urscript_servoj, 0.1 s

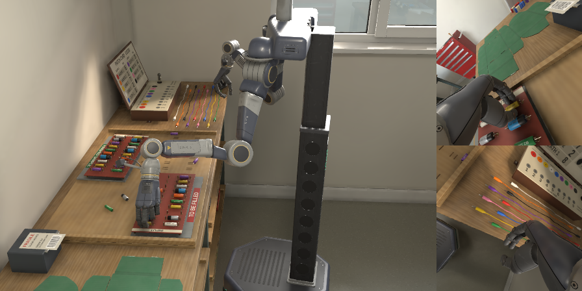R joints 71 26 -42 108 26 -115 -16, 343 -378 135, -43 0 -90, 90 0 -43, 20, tips 15 30 124, 24 64 125, 6 64 125, -10 40 66, -21 39 59. L joints 70 37 -42 69 -11 -85 70, 378 629 51, 0 0 -100, 20 -98 0, 17, tips 14 -31 124, 24 -63 126, 6 -62 125, -10 -42 61, -22 -41 55. Torso joints 682. Base. Camera -183 1812 965, 23 -87 -44, -97 -25 -1
servoj([1.2397, 0.4619, -0.7371, 1.8928, 0.4570, -2.0129, -0.2871]) # right
rq_move(202) # right
set_thumb([0.015, 0.030, 0.124]) # right
set_index([0.024, 0.064, 0.125]) # right
set_middle([0.006, 0.064, 0.125]) # right
set_ring([-0.010, 0.040, 0.066]) # right
set_little([-0.021, 0.039, 0.059]) # right
servoj([1.2149, 0.6419, -0.7321, 1.2027, -0.1878, -1.4768, 1.2282]) # left
rq_move(211) # left
set_thumb([0.014, -0.031, 0.124]) # left
set_index([0.024, -0.063, 0.126]) # left
set_middle([0.006, -0.062, 0.125]) # left
set_ring([-0.010, -0.042, 0.061]) # left
set_little([-0.022, -0.041, 0.055]) # left
set_torso([0.682])
set_base([0.000, 0.000, 0.0000])

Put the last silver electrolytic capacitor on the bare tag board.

set_thumb([0.015, 0.029, 0.124]) # right
set_index([0.024, 0.065, 0.125]) # right
set_middle([0.006, 0.065, 0.126]) # right
servoj([1.2146, 0.6441, -0.7296, 1.2144, -0.1869, -1.4894, 1.2231]) # left
set_ring([-0.010, -0.042, 0.063]) # left
set_little([-0.021, -0.039, 0.058]) # left
set_base([0.000, 0.000, -0.0001])
